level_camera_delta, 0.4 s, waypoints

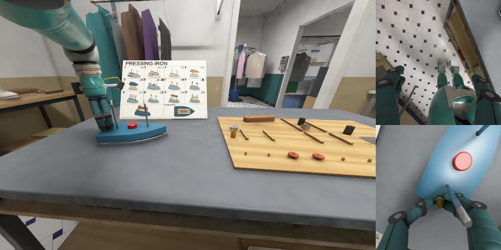R -270 156 381, 3 100 3, 58 1 -81, 20, tips 0 -19 145, 12 18 146, -12 18 146. L -277 -96 -71, 0 100 0, 62 0 78, 126, tips 0 75 145, 12 -74 147, -12 -74 147. Base. Head -52 23. Camera 211, 0 39 92, 100 0 0

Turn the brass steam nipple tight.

R500502500500502500501t500499500i500500500m500500500 L500500500 B500500500 E501500
